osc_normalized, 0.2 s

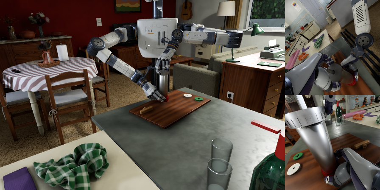R 398 65 35, -19 72 -67, 97 26 0, 57, tips 15 11 124, 24 83 125, 6 82 126, -10 43 56, -22 41 51. L 397 71 209, 0 0 -100, -78 62 0, 61, tips 15 -7 125, 24 -83 125, 6 -84 126, -10 -40 66, -21 -39 59. Base. Camera 1546 171 519, -91 -19 -37, -19 98 -4

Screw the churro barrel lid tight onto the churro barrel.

[0.000, 0.000, 0.000, 0.000, 0.000, 0.000, 0.13, 0.000, 0.000, 0.000, 0.000, 0.000, 0.000, 0.000, 0.000, 0.000, 0.000, 0.000, 0.000, 0.000, 0.000, 0.000, 0.001, -0.002, -0.001, 0.013, 0.004, -0.260, 0.06, 0.003, -0.085, -0.006, -0.005, 0.031, -0.003, 0.000, 0.028, -0.009, 0.000, 0.000, -0.012, -0.001, 0.000, -0.010, 0.000, 0.000, 0.000]
